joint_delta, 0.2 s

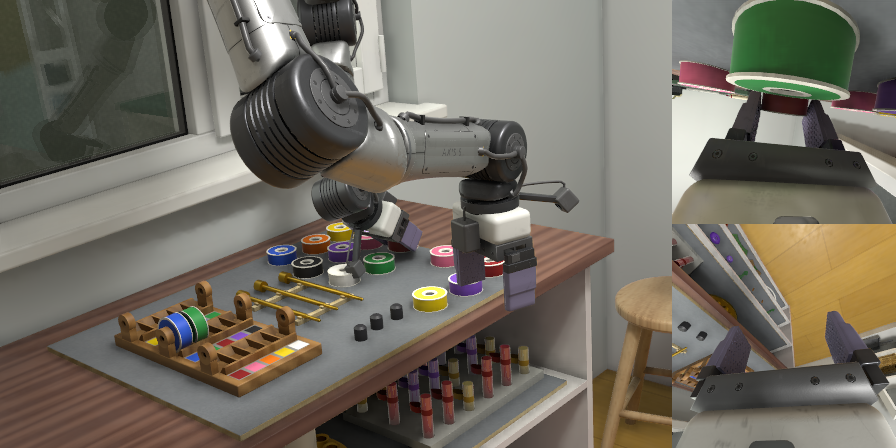R joints 23 29 -74 95 31 -76 26, 329 -118 147, 0 0 -100, 64 -77 1, 94. L joints -7 37 -76 81 -30 -85 -28, 120 350 47, 39 65 -65, -86 51 0, 53. Torso joints 697. Camera 453 -1286 628, -25 92 -31, 97 23 -10

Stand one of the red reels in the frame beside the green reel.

L483539504611518467469494
